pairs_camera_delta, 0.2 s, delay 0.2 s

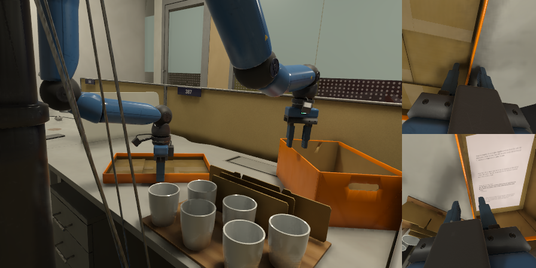R 324 33 860, -5 98 22, 100 6 -3, 40. L -150 154 940, -5 98 21, 14 22 -97, 40. Base. Camera 387, 5 -98 -21

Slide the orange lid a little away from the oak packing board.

R: position x=+0 y=+0 z=+0 | L: position x=+0 y=+2 z=+1 rotation rx=+0.1 ry=+0.0 rz=-0.1 grip=-40 | base forward=+0 left=+0 turn_left=+0.0
